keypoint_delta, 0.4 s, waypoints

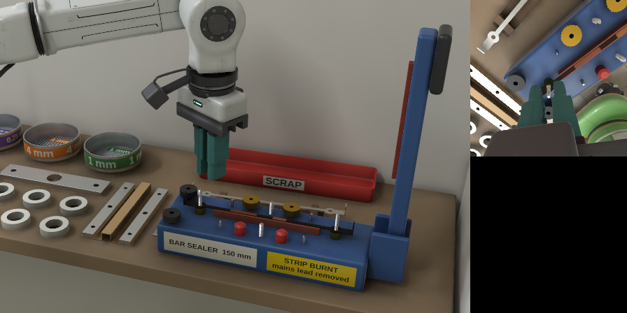R -21 496 883, 0 100 0, 69 0 -72, 13. Camera 618, 1 48 88, 100 -3 0

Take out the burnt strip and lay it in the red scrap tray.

R463528497491501485508500513
